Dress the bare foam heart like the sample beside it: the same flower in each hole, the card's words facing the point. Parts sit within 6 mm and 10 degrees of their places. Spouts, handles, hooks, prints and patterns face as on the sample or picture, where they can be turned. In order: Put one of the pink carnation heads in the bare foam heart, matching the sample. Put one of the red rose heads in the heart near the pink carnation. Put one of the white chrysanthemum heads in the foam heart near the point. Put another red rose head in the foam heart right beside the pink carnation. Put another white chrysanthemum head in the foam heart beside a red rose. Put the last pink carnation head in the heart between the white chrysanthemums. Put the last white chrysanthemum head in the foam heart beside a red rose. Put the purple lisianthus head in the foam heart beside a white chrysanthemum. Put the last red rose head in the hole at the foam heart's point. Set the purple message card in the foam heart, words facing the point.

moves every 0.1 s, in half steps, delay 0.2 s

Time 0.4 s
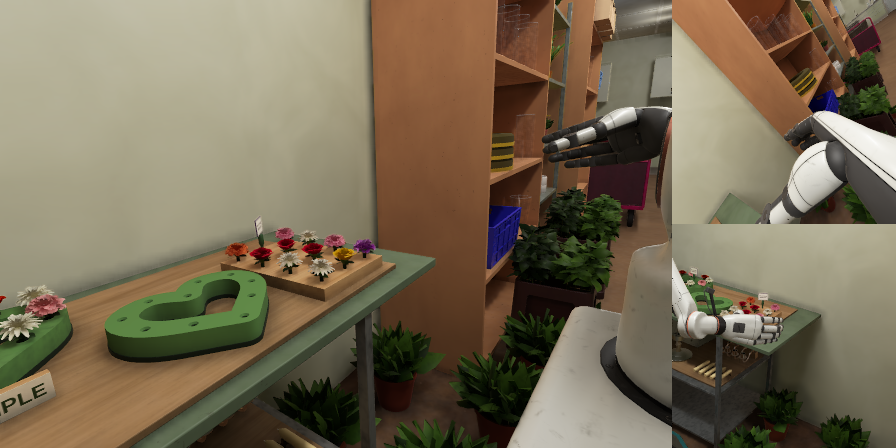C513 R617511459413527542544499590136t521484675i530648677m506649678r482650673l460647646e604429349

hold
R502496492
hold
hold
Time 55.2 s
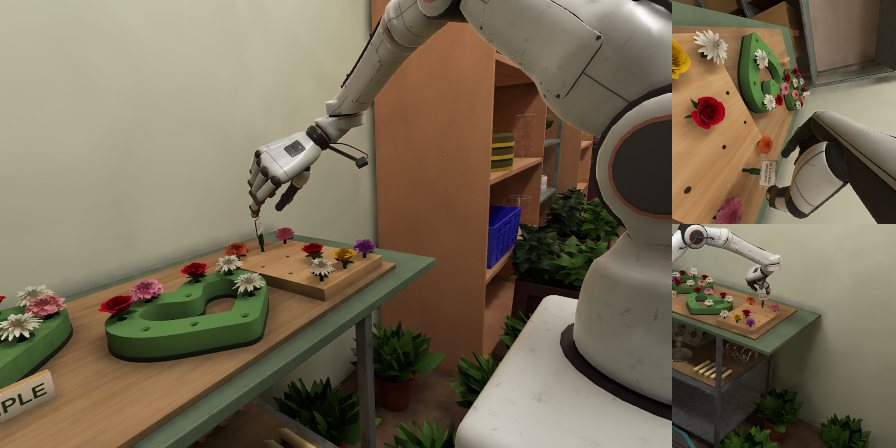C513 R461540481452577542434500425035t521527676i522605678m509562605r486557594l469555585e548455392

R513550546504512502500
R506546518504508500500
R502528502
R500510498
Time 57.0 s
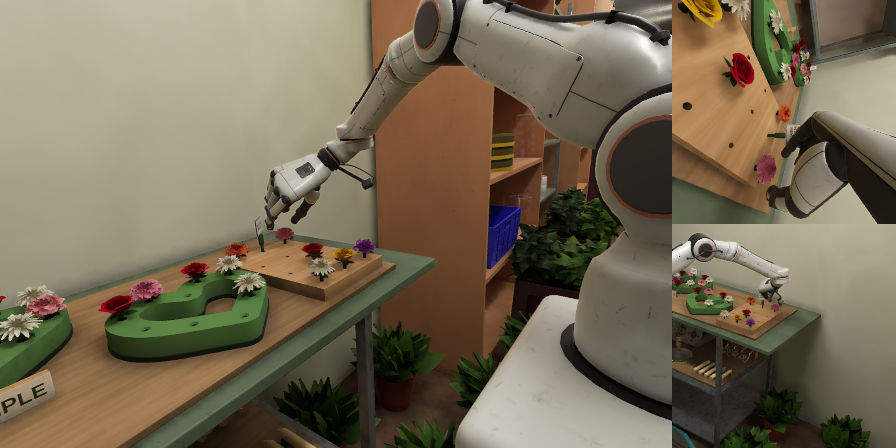C513 R464556496456576548426500433035t521527676i522605678m509562605r486557594l469555585e547466399

R502514498t500506499i500495499m500500498r500500498l501501498
Rt500499500i500501500m499500500r499500500l501500500
Rt500504500i500497500m500500499r500500499l501500499
Rt501508499i501493499m500500496r500501496l500500497
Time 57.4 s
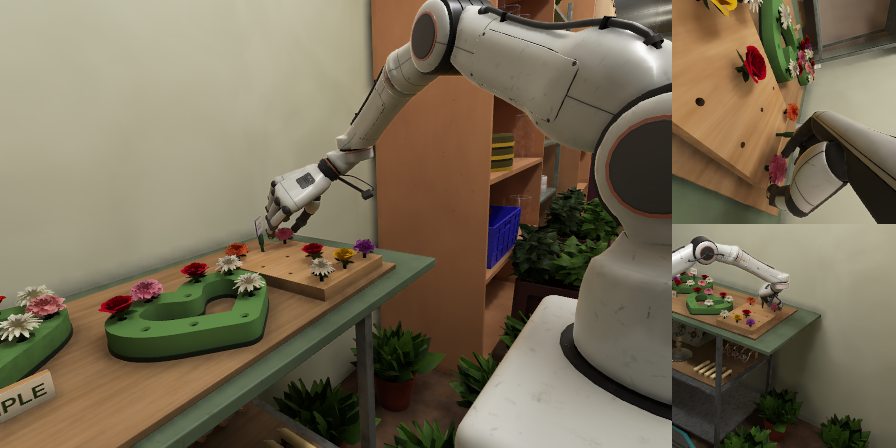C513 R464560496456576548426500433030t521531676i522602677m509562604r486557593l470556584e547468400

R500498498t501512498i501488498r500500496l501501496
Rm500500495r500500496l501501496
R500480498t501510498i501489498m500500496r500500496l501501497
R500446496t501510498m500500496r500501496l501501497
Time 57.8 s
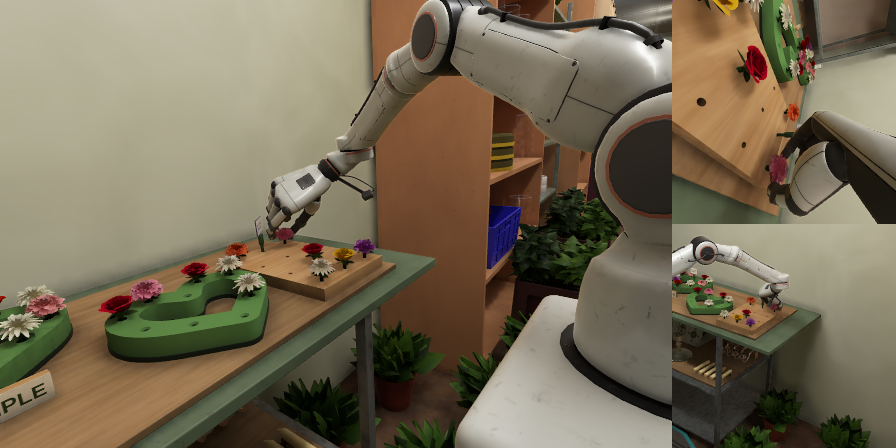C513 R464560496456576548426500433027t522533676i522601677m509562600r486557589l470556580e547468400

R500416490m500500496r500501496l500501497
R498400480t500510499m500500496r500501496l500501497
R497408460498502498500m500500496r500501496l500501497
R494426432m500500496r500501496l500501497
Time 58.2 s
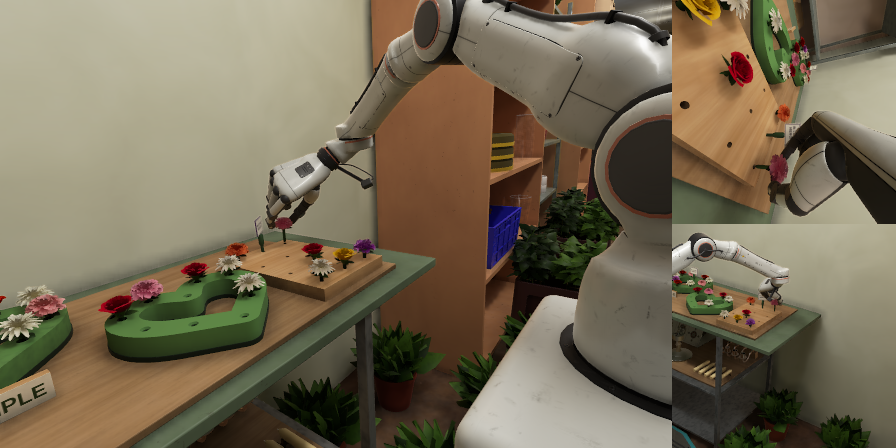C513 R464548494456576549426501433025t522534676i522599677m509562595r486558585l470558576e548460396

R492456410496502498500t501510498i501490499m500501497r499501497
R492486400
R493506394496500498500t501510498i501490498m500502498r499502499l500501499
R493514394t501511498i501489498r500502499
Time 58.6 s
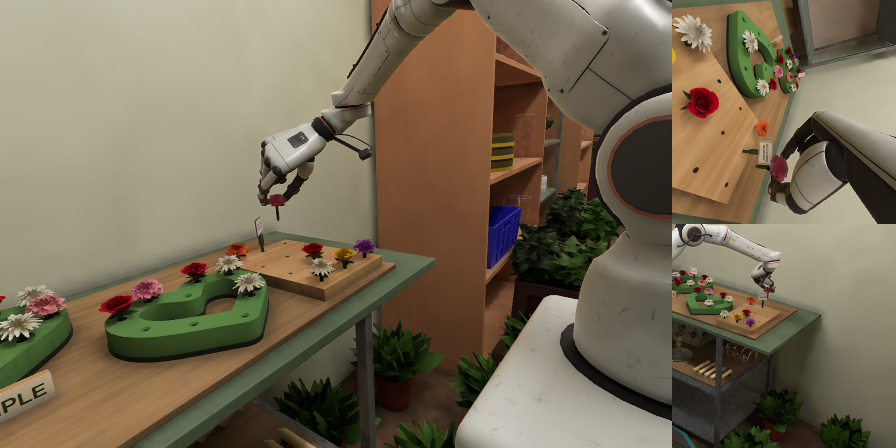C513 R462534479458577548425500434024t521536676i522598677m509562590r486559580l469559573e550444382

R491514394496500498500
R493516392496502496500
R493516394
R493516396496500498500
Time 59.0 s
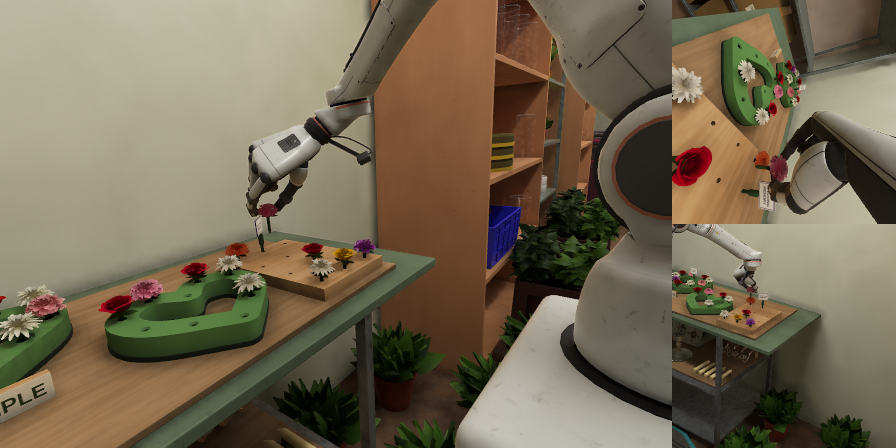C513 R460538456460578547424500435023t522536676i522597678m509564589r486561580l469560572e551434368

R493516396496500498500
R492518402
R496522416
R497526440496500500500
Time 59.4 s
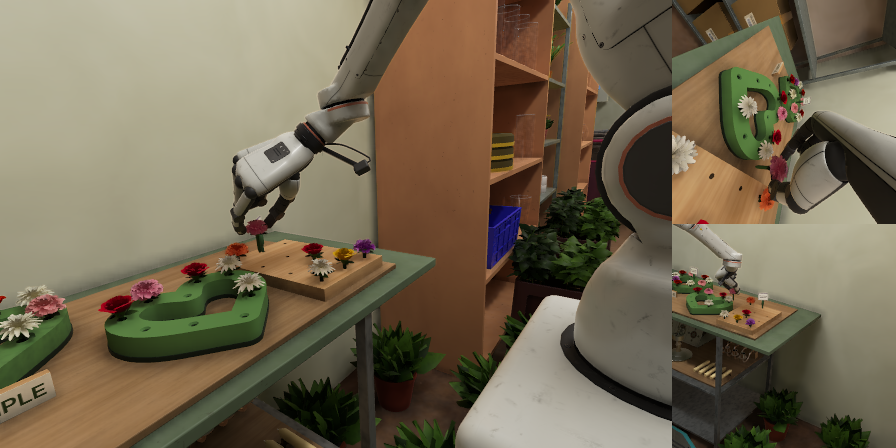C513 R458542433462580547423501436023t522537676i522597678m509564589r486561579l469560572e553428356

R499522466
R500510486t500511498i501489498
hold
hold
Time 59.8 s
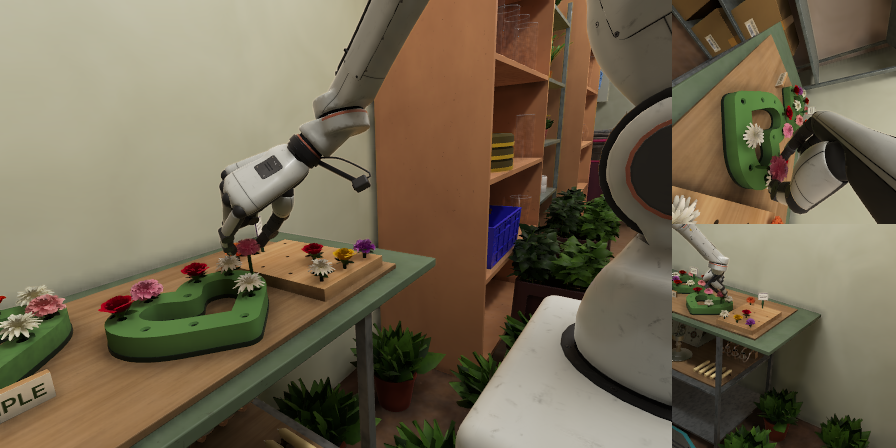C513 R457547421462580546423500436022t522537676i522597678m509564589r486561579l469560572e553427353

hold
hold
hold
hold
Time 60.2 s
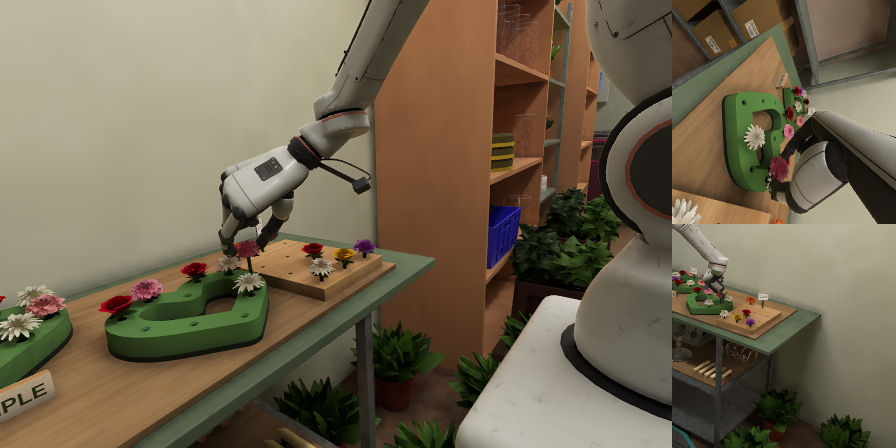C513 R458547421462580546423500436022t521537676i522597678m509564589r486561579l469560572e553427353

hold
R504498500
hold
R502498500
hold
R502500500502500500500
R504504500508500508500
R504506502512500514500
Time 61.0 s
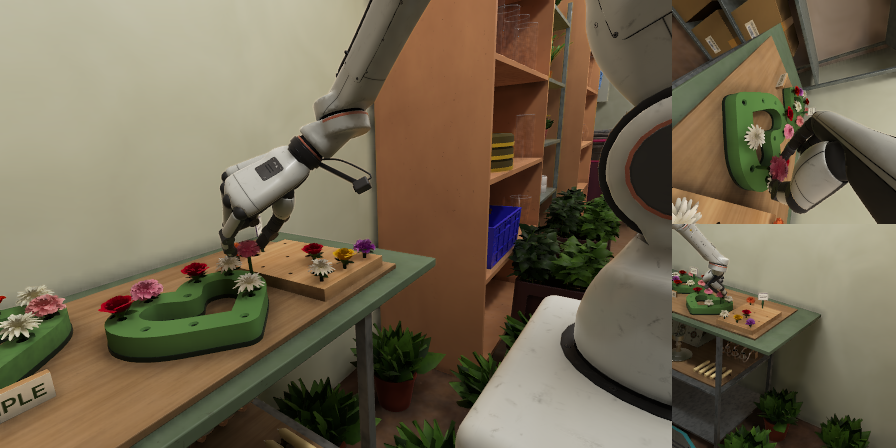C513 R458547422462580546423500436022t521537676i522596678m509564589r486561579l469560572e553427353

R504508502510500510500
R504508500
R502514500
R502520500
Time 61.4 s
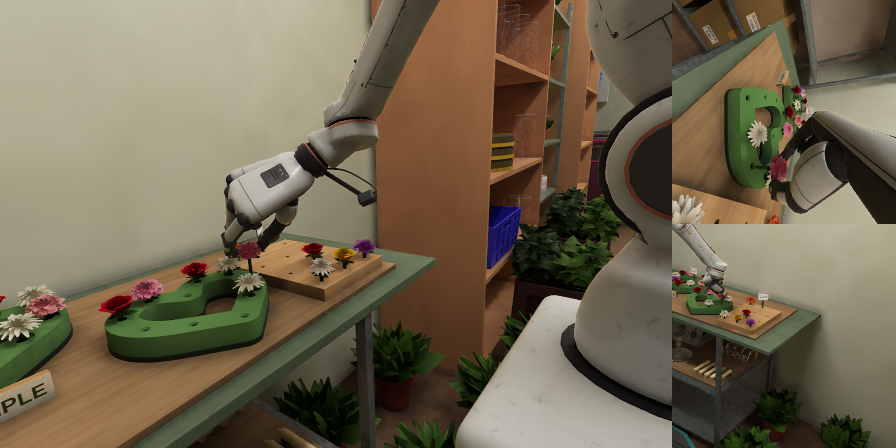C513 R458549422457575551423499436022t521537676i522596678m509564589r486561579l469560572e553427354

R502524498
R502524498
R502528498
R502528498
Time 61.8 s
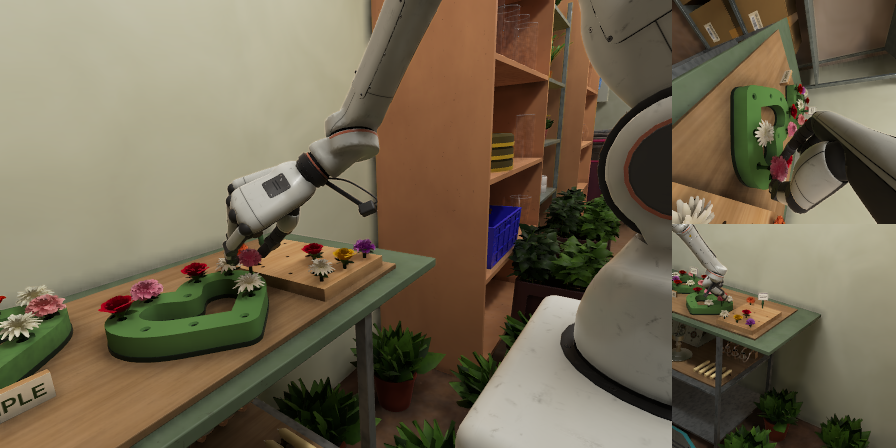C513 R458553422457575551423499436022t521537676i522597678m509564589r486561579l469560572e551428357

R502522500
R502518500
R502510500
Rt503511498i501488498
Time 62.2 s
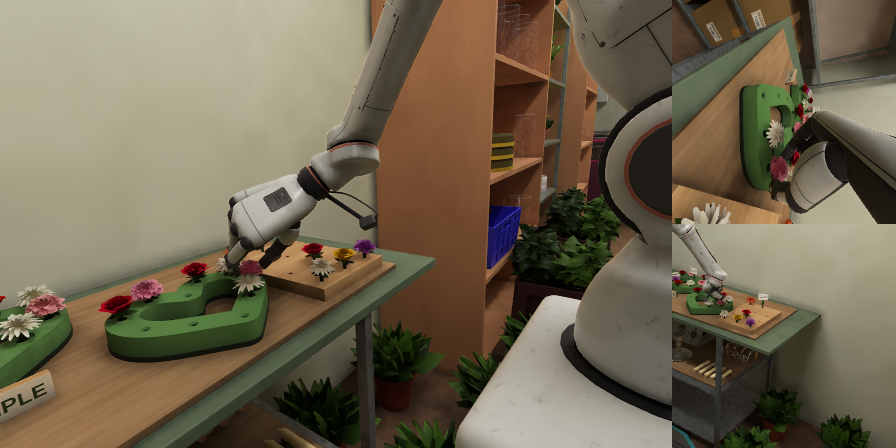C513 R458559422457575551423499436021t520538676i522596678m509564589r486561579l469560572e549430360

hold
hold
Rt504508499i502491498
Rt501503500i501497500
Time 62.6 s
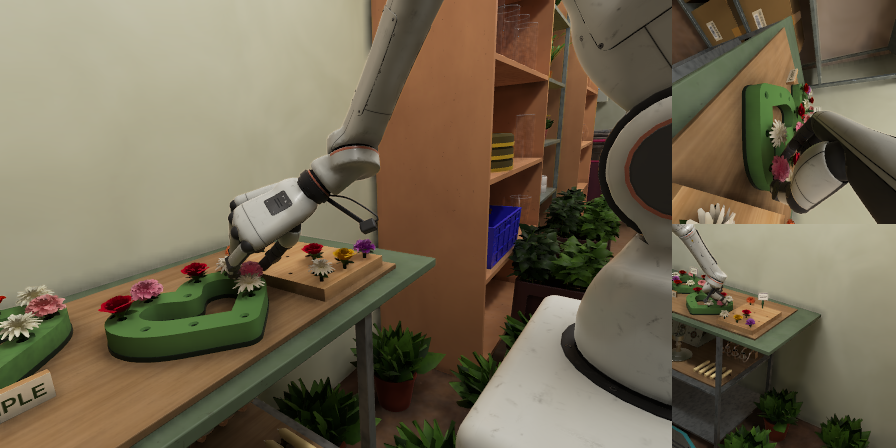C513 R458559422457574551423499436021t519538676i521596678m509564589r486561579l469560572e549430360

Rt500499500i500501500
Rt500499500i500502500
Rt500498500i500502500
Rt500498500i500502500
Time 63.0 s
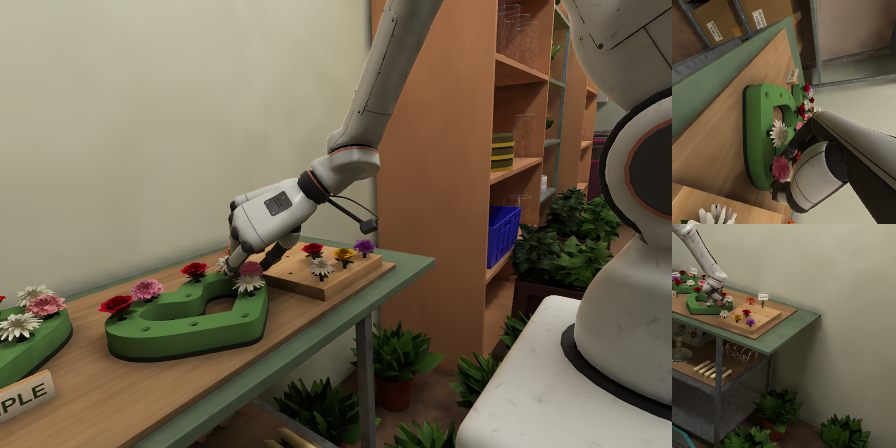C513 R458560422457575551423499436024t519536676i521598678m509564589r486561579l469560572e549431360

Rt501494500i500505500m500499503r500499502l500499502
Rt501493500i500507500m500499508r500496505l500500504
Rt502494500i500505500m500499508r500497508l500498505
Rm500500509l501497508
R502492498m500500508r500500504l501498505
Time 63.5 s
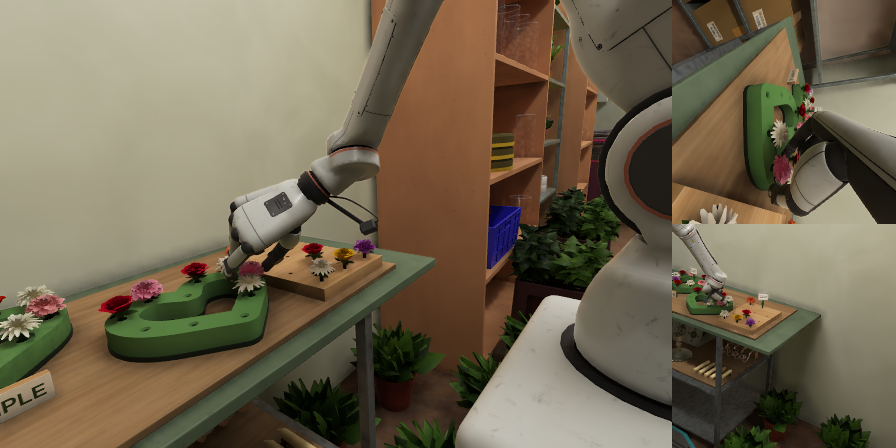C513 R458560422457575551423499436033t520530676i521605678m509563594r486558583l468559575e549431360

R502468498m500499507r500500503
R508442500498502500500r500500503l501500502
R534432503496504498500r500500503
R564440506494506494500m500500501r500500503l501500502
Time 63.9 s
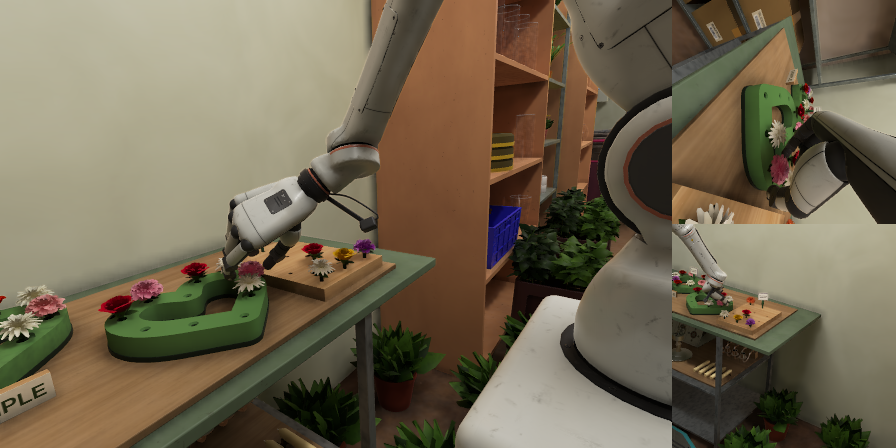C513 R458555422457575551423499436035t521528676i521606678m509562604r486557589l469557581e552428356

R584468508492508494500r500500503l500499502
R592496508492508492500
R592512510494508492500l500499501
R588516508494508492500
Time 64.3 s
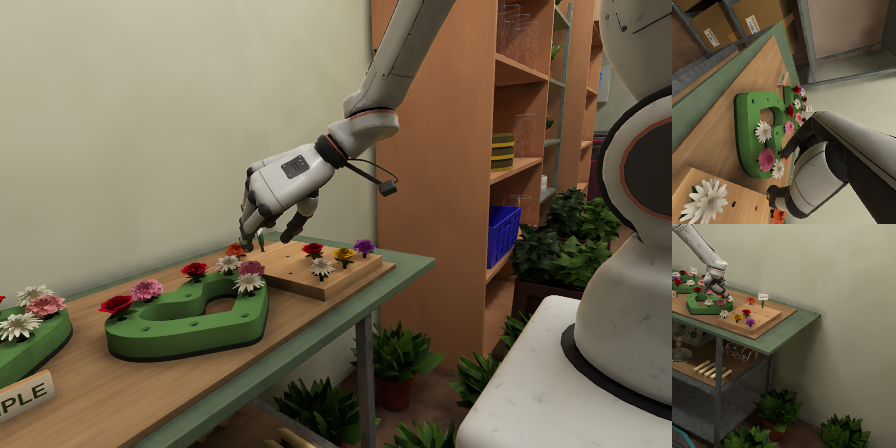C513 R473546423462578549420499440035t521528676i521606678m509562605r486557593l469556584e561424349

R568518506494506494500l501500500
R550518505496504496500
R528512503
hold
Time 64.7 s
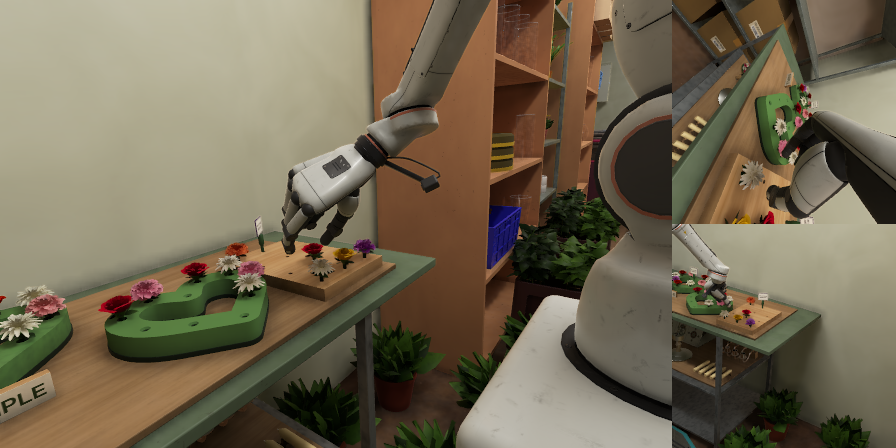C513 R490549425467581548418499443035t521528676i521606678m509562605r486557594l470555585e565423348

hold
R502500500
R502500500
hold
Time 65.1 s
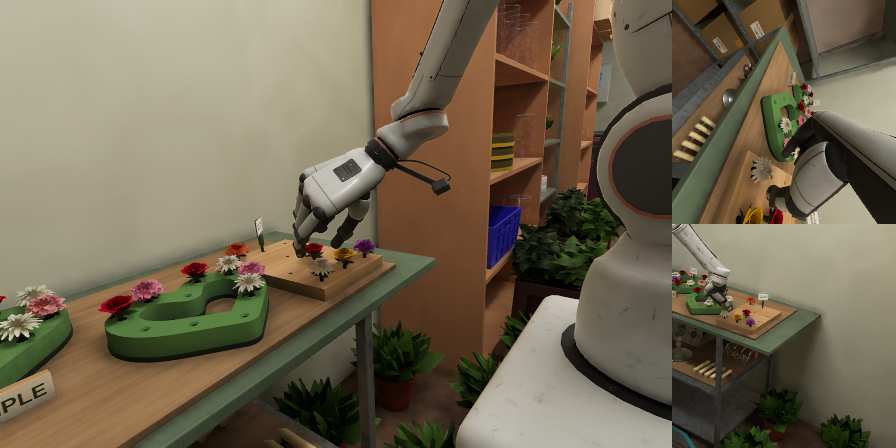C513 R492550425468582547417500444035t521528676i521606678m509562605r486557594l470556585e565423348

hold
R502516498
R502532498
R502540500
R502534500t500502500i500496500
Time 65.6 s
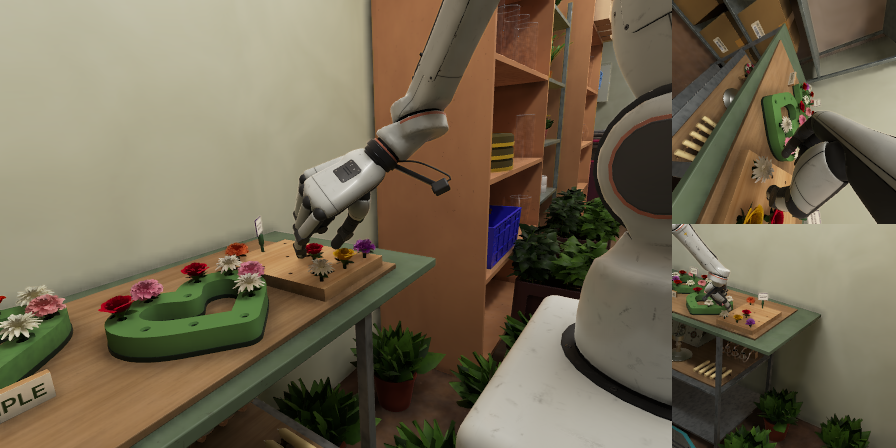C513 R492553425468582547417500444035t521528676i521606678m509562605r486557594l470556585e564424351

R502526498
R502514498t501507500i501493499m500500498r500500498l500500498
Rt500499501i500499500m499500500r499500500l500500501
Rt501503500i501495500m499500500r500500499l500500499
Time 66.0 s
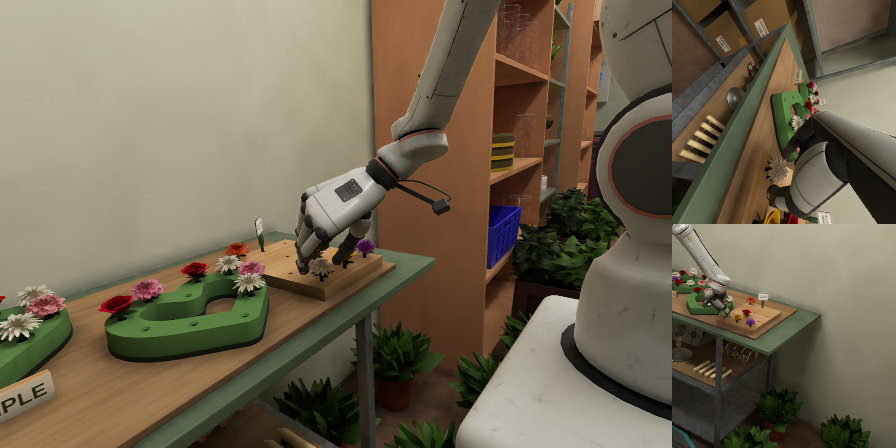C513 R492560425468582547417500444032t521529676i521603678m509562605r486557594l470556584e562426355

Rt501507499i501492499m500500496r500500496l501501497
Rt501512498i501487498
R500494500t501512498m500500495r500500496l501501496
R500468500t500513498i501488498m500500496r500500496l501501497
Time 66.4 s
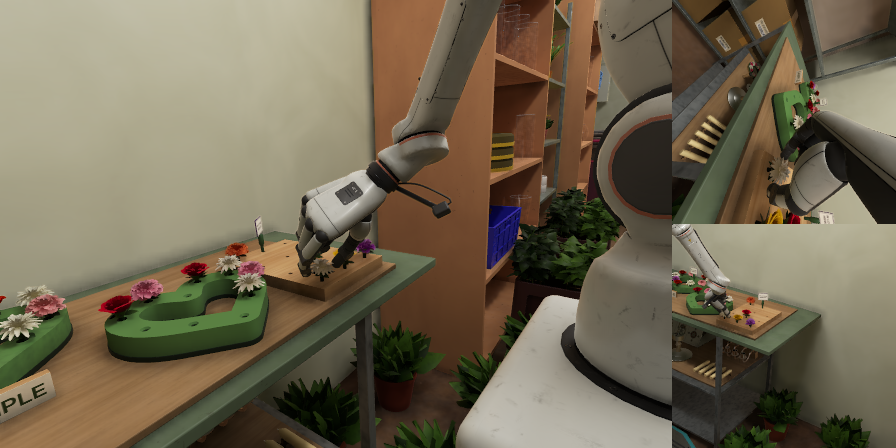C513 R492560425468582547417500444028t522532677i522600678m509562602r486557591l470556582e562426355

R498438498i501488498m500500496r500501496l501501497
R490418490500496500500m500500496r500501496l500501497
R476414481500492500500m500500496r500501496l500500497
R455430467500488500500m500500496r500501496l500501497
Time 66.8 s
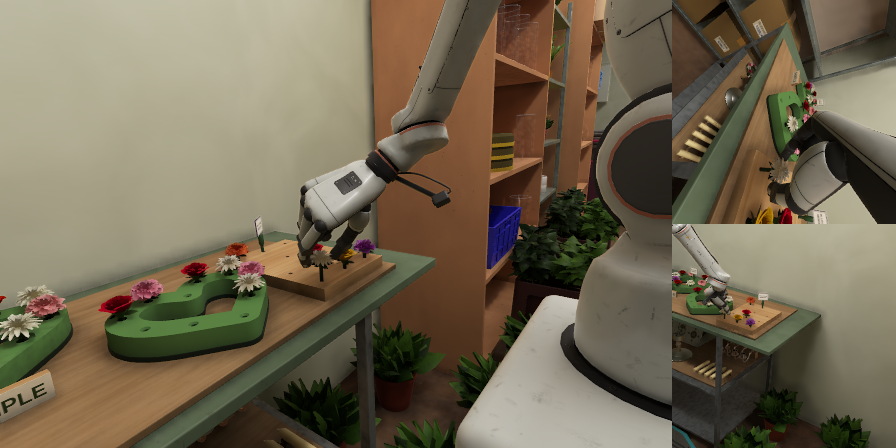C513 R492551425468582547417500444025t521534676i522597678m509562596r486558586l470557578e565423347

R437452454500486500500t501511498m500500496r500501496l500501497
R423472446502486502500
R421490444502484502500t501513497i501488497m500502498r499502498l500501498
R421498442500482502500
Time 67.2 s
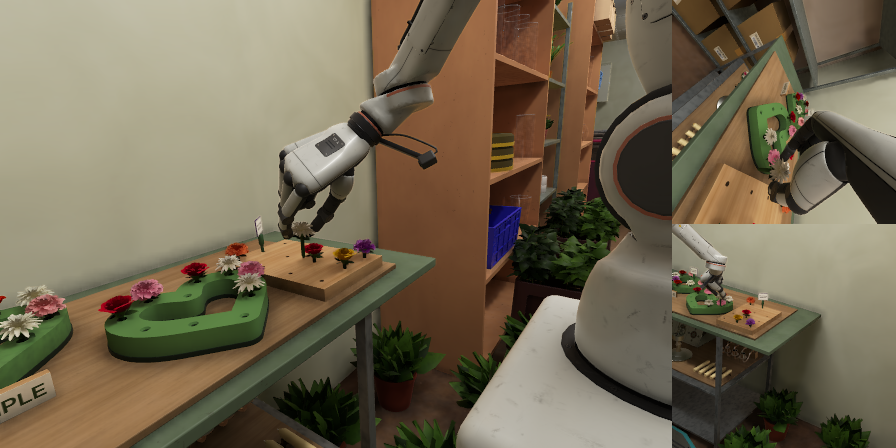C513 R480538417464582545423501436023t521535676i522596678m509562591r486559581l469559574e566421339

R421500442500482502500
R421500442500482504500
R421500442500482504500
R421500444500482504500
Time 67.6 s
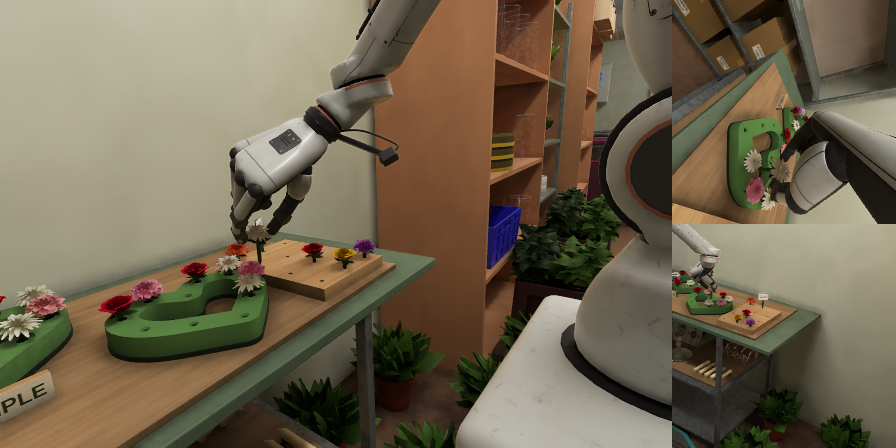C513 R462537404459581541431502428022t521536676i521595678m509564590r486560580l469560572e561422340

R421502444498484504500
R421504442498484504500
R423508444500484504500
R429520448500486504500
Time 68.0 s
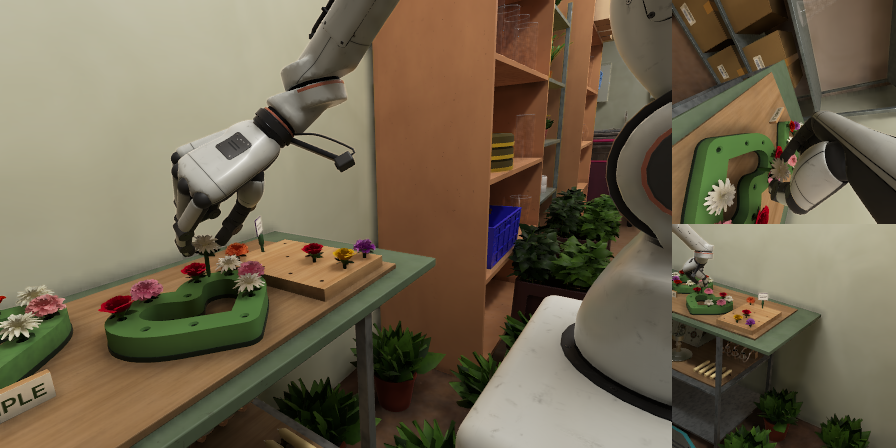C513 R444537391453581536440501420021t521537676i521595678m509564590r486560580l469560572e554424343

R437532454500490502500
R461540471500492502500
R482542486
R496528496
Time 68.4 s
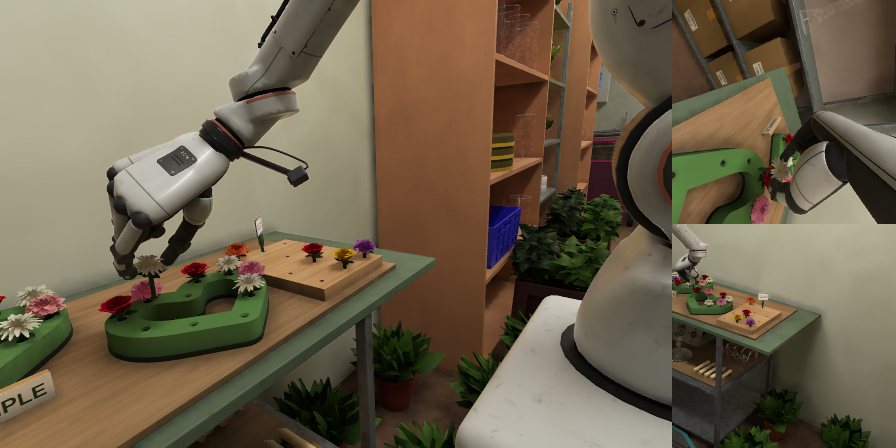C513 R429542381450581532447501415021t521537676i521595677m509564590r486560580l469560572e544427345

hold
R504500500
hold
hold
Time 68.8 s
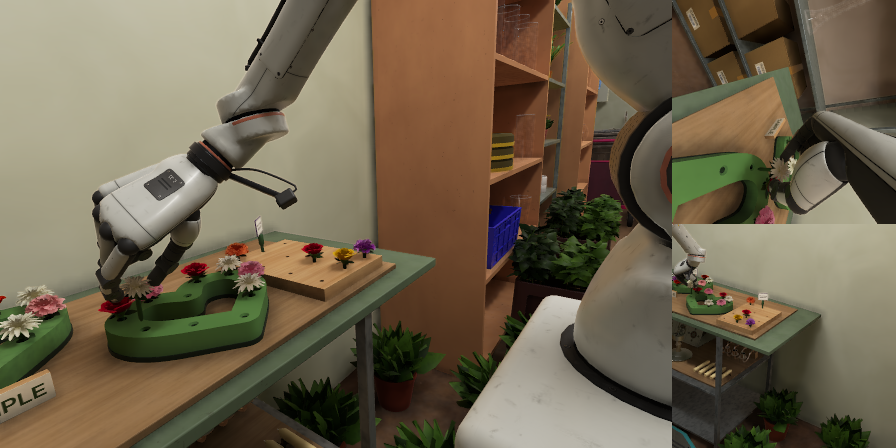C513 R427547380449580531449501414021t521537676i521595677m509564590r486560580l469560572e542428347

hold
R502506500498500498500
R504514498
R504518500500500498500
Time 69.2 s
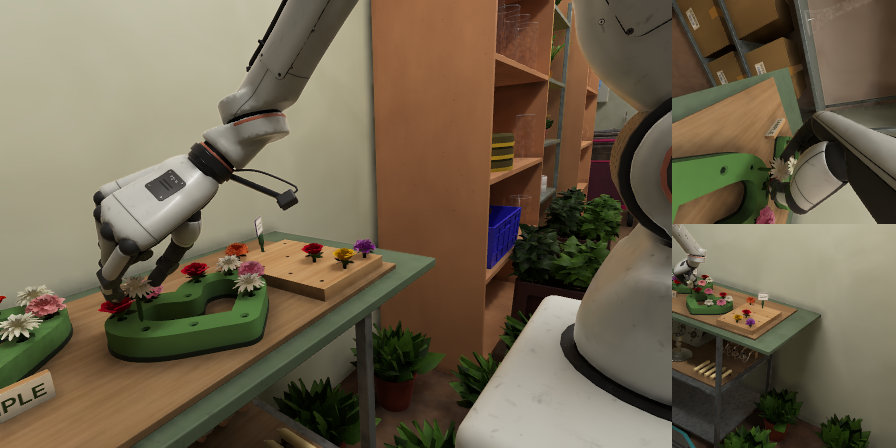C513 R427548379449581531449500414021t521537676i521595677m509564590r486560580l469560572e541429347

R502518500
R502522500
R502526500
R504528500
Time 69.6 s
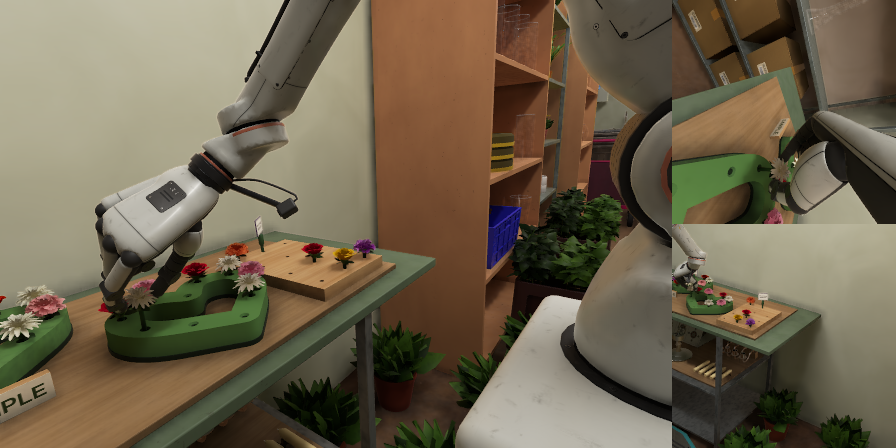C513 R427553379450581530449501414021t521537676i521595677m509564590r486560580l469560572e539430348

R502528500
R502524500
R502518500
R504510500
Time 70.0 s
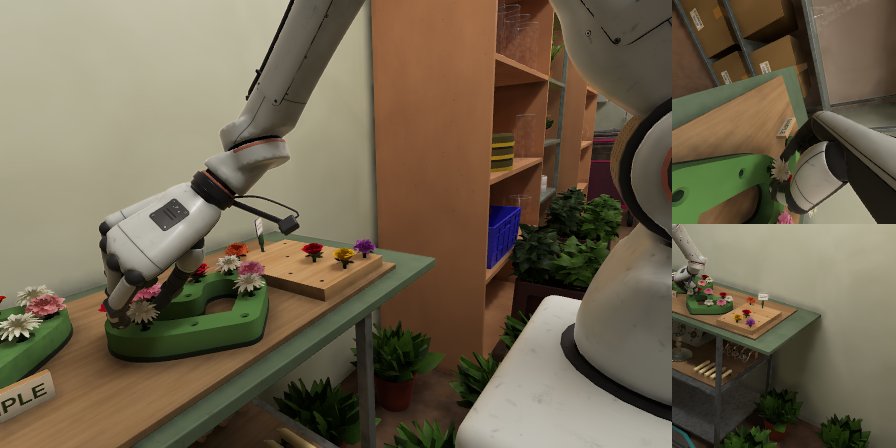C513 R427559379450581530449501414021t521537676i521595677m509564590r486560580l469560572e536432350

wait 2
R502504500t501505499i501494499
R502502500t501500500i500499500
Rt500499500i500501500
Rt500498500i500502500
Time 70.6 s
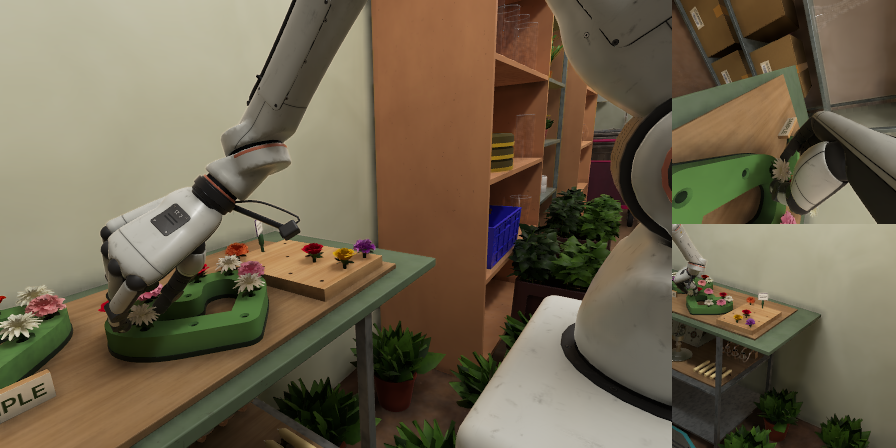C513 R428559379450581531449501414021t519537675i521595677m509564590r486560580l469560572e536432350

Rt500498500i500502500
Rt500498500i500502500
Rt501493500i500507500m500499506r500500504l501497503
Rt501494501m500498510r500498505l500498504
Rt501495501m500498511r500496506l501497508
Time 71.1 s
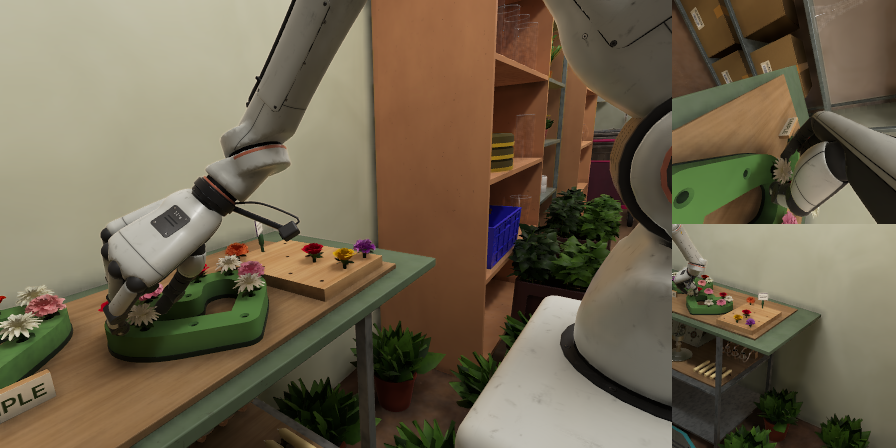C513 R428560380450581531449501414026t519534676i521599678m509564590r486560580l469560572e535432351

Rt501498501m500500508r500498508l500499505
Rm500500503
R504492500m500500503r500501505l501500502
R506466500500502500500r500500503l501500502
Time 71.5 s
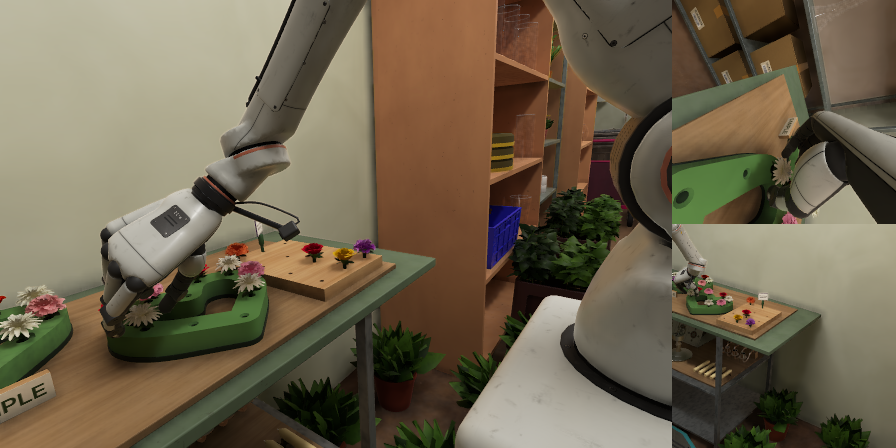C513 R427560380450581531449501414034t521527677i521605678m509562602r486557589l469556580e535432351

R510438506500504500500m500500502r500500503l501500502
R529430525500510500500l500500503
R553440545500516500500m500501501
R567464558498520500500
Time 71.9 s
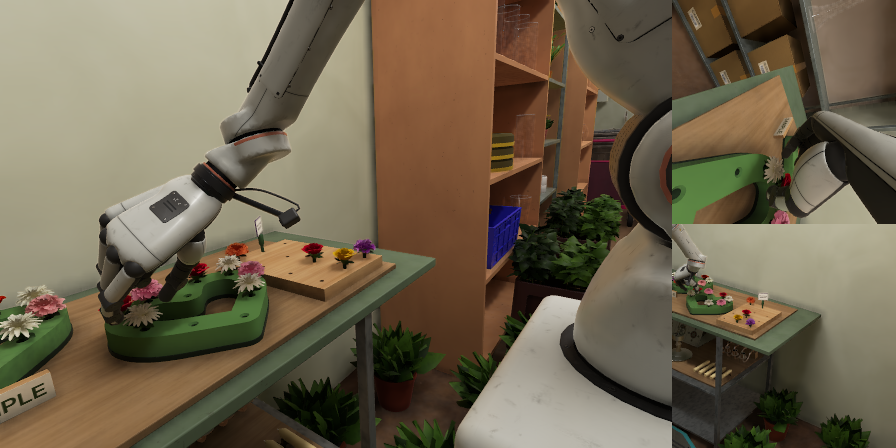C513 R429551381451581532447501415034t521527677i521605678m509561605r486557593l470556582e543428347

R574486564500524500500
R578500566500526500500
R576504566500528498500
R576504566502530498500
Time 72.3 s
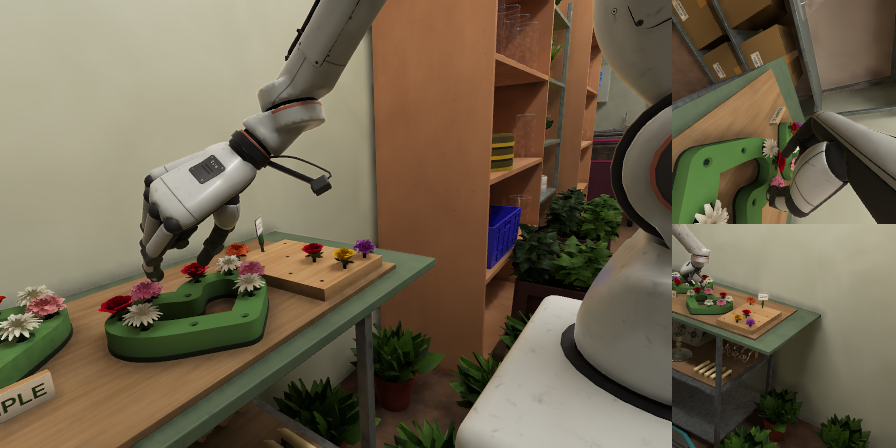C513 R444544394456581539434500425035t521527677i521605678m509562605r486557594l469556584e553424344

R576506568502532498500
R576506566502532498500
R576506568502534498500
R574506568502534498500
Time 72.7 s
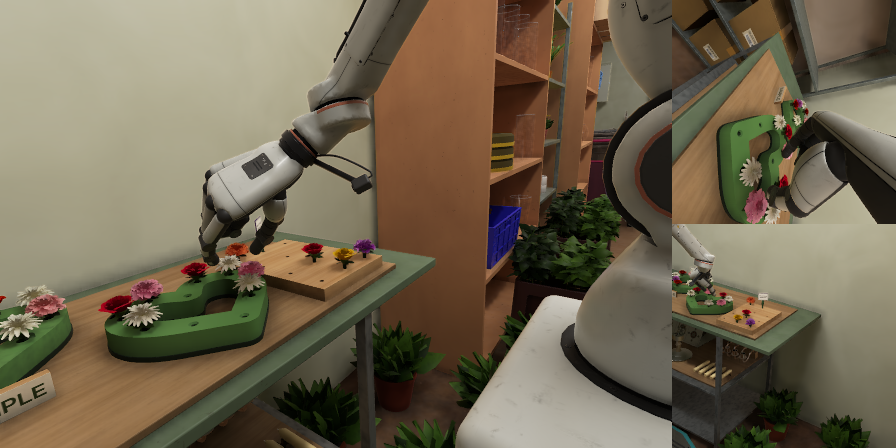C513 R461545409465581547419500441035t521527677i521605678m509562605r486557594l469556584e560423343

R574506568500534498500
R576504568500532498500
R576506568502532498500
R574506568502530498500
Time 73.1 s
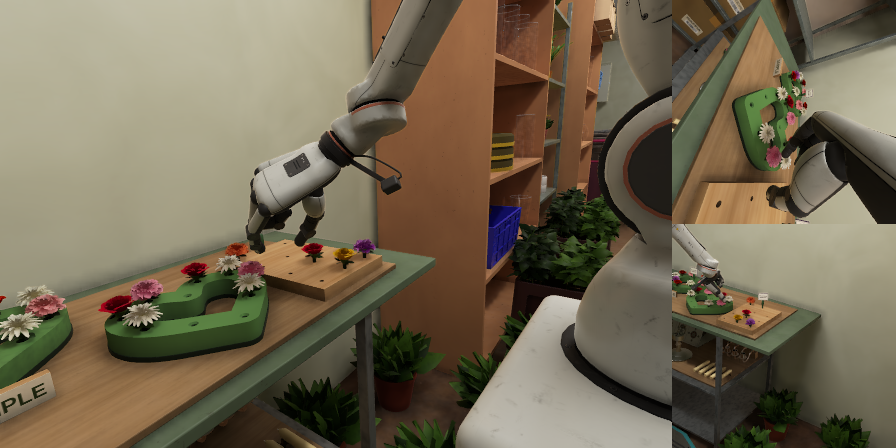C513 R478546424478581554407499463035t521527677i521605678m509562605r486557594l469556584e564422342

R574504570502530498500
R576504570502528498500
R576506570502526498500
R574506568502524498500
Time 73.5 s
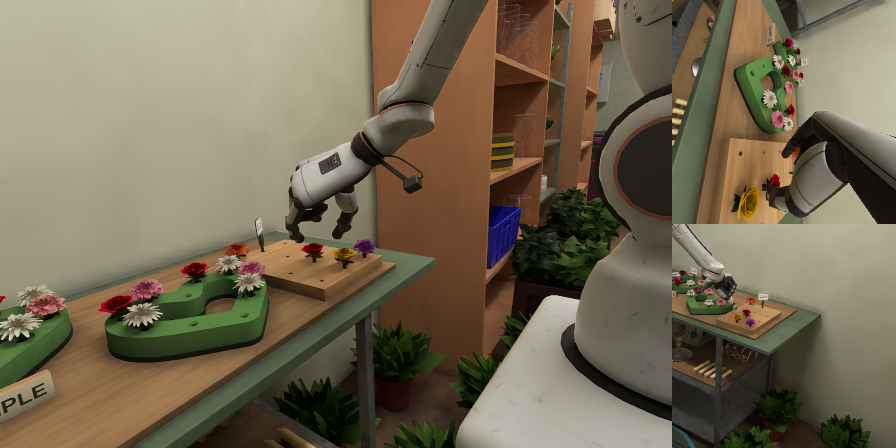C513 R495548439490581557401499484035t521527677i521605678m509562605r486557594l469556584e566422344

R568506564502520498500
R555510549502514498500
R541510537500510498500
R522506519500506498500
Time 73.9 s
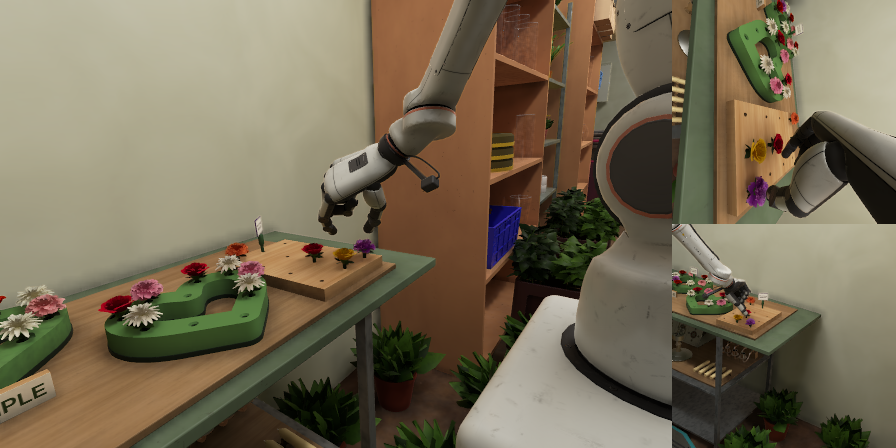C513 R511549453499581558400499499035t521527677i521605678m509562605r486557594l469556584e567423350

R508502506
hold
hold
R500498500
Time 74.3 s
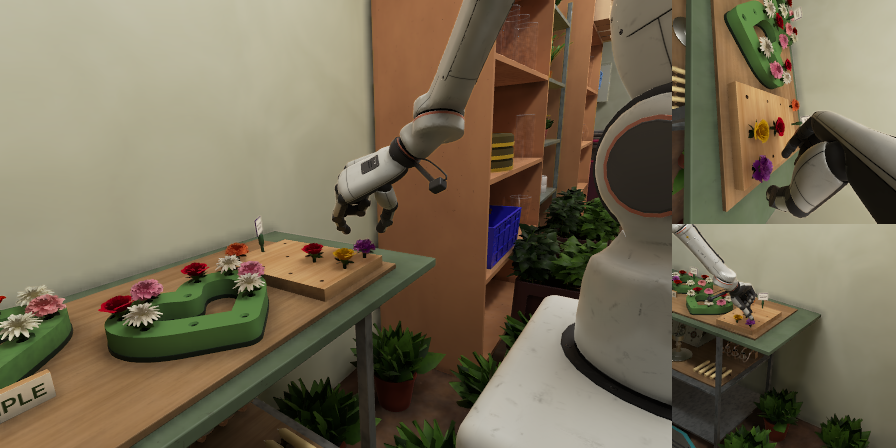C513 R515551457502581558400500503035t521527677i521605678m509562605r486557594l469556584e567424351

hold
hold
hold
R500514500
R500530502
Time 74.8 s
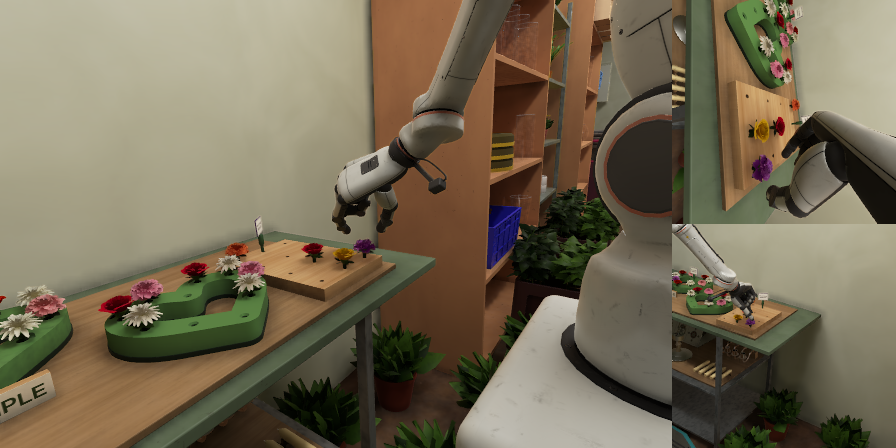C513 R515551457502581558400500503035t521527677i521605678m509562605r486557594l469556584e567424351

R500538502
R502534500t500504500i500498501
R502526498t501503499i501499500
R502512498t501507499i501494499m500500498r500500498l501500498
